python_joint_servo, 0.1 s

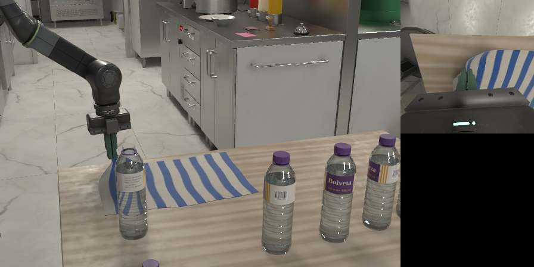R joints 28 35 92 0 52 101, 443 -281 64, 2 -1 -100, 78 -63 2, 2. Torso joints 343. Camera -544 -1106 608, 82 45 -36, 48 -88 -1
arm.servo_j([0.493, 0.614, 1.602, -0.006, 0.903, 1.759])
arm.gripper.move(0.002)
torso.move(0.343)

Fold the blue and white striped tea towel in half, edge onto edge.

arm.servo_j([0.552, 0.584, 1.505, 0.000, 1.055, 1.601])
arm.gripper.move(0.000)
